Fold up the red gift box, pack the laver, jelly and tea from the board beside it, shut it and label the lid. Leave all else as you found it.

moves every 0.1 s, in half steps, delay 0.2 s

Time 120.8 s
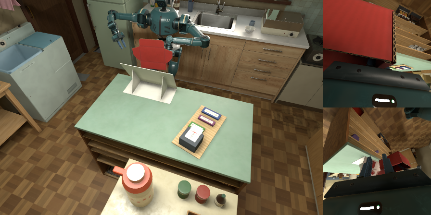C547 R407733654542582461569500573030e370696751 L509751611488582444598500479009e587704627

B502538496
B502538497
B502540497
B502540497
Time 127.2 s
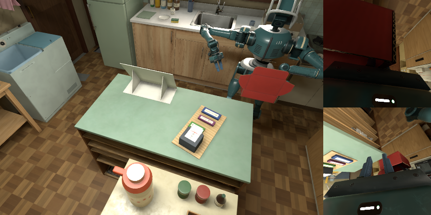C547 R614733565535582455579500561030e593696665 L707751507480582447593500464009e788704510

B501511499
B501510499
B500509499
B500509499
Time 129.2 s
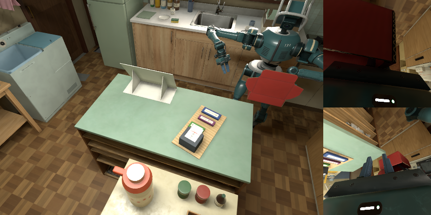C547 R625733557534582454581500559030e606696658 L717751497478582447592500462009e798704498

B515528486
B516530485
B518532484
B519534483
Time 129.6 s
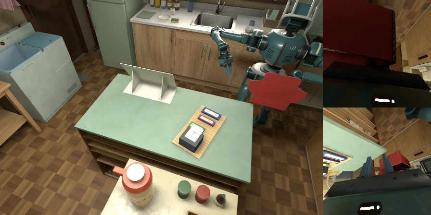C547 R629733551532582452583500556030e614696653 L719751487476582448591500458009e800704486

B520535482
B521537481
B521538480
B521538481
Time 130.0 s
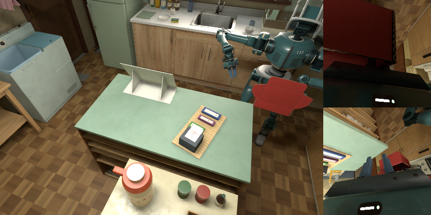C547 R635733542530582451586500551030e625696645 L721751473473582449589500453009e802704468

B521538481
B521537481
B521537480
B520536481
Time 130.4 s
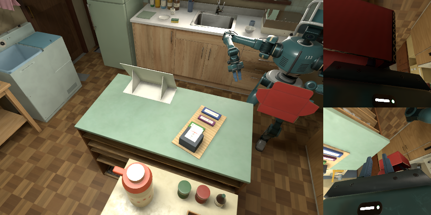C547 R641733531527582449589500546030e637696635 L723751458471582451586500448009e804704448

B519535482
B519533483
B517531485
B516528486
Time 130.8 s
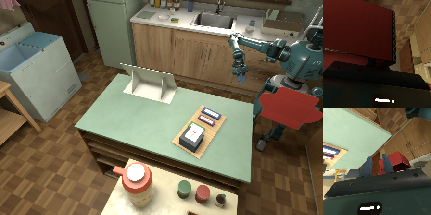C547 R645733523524582448591500542030e648696625 L724751445468582453583500444009e803704429

B514525487
B512522488
B511520490
B509516492
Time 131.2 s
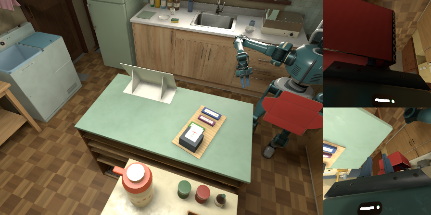C547 R649733514522582447593500537030e656696616 L724751432466582454580500440009e803704414

B507512494
B504509496
B502505498
B502502498
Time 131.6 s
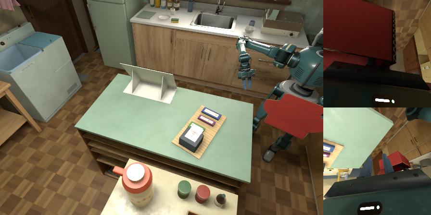C547 R651733509520582446594500535030e661696611 L723751426465582455579500438009e802704405

B505503496
B509507493
B515512489
B521516485
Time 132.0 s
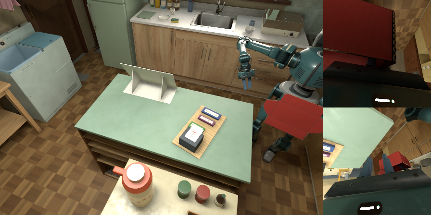C547 R651733509520582446594500534030e662696610 L722751425464582455578500438009e801704403

B526519482
B530522479
B535525475
B538528472
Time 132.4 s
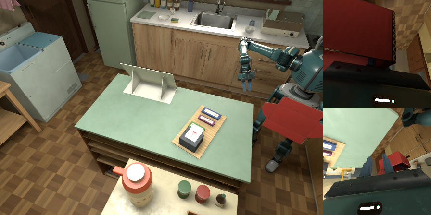C547 R648733503517582445595500530030e664696604 L716751416462582457575500434009e794704391

B542531470
B545533468
B548534466
B549534465
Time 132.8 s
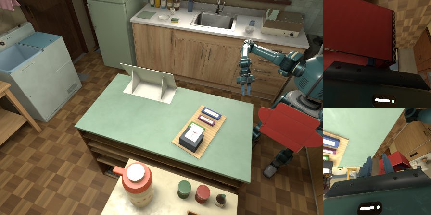C547 R643733494513582444597500523030e667696593 L704751402459582460570500429009e779704370

B550536464
B551537463
B551537463
B550535464
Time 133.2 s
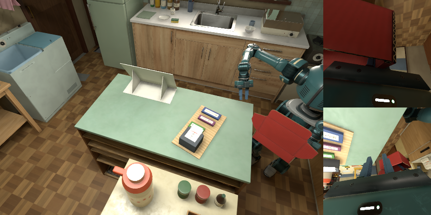C547 R634733480506582443599500511030e669696578 L684751382455582465561500421009e757704345

B549535465
B548534466
B545533467
B543531469
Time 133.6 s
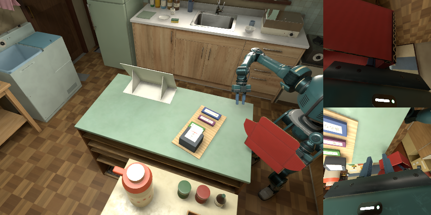C547 R625733469500582442600500500030e670696563 L663751366451582470552500415009e732704321

B539528472
B534525475
B530522478
B526519481
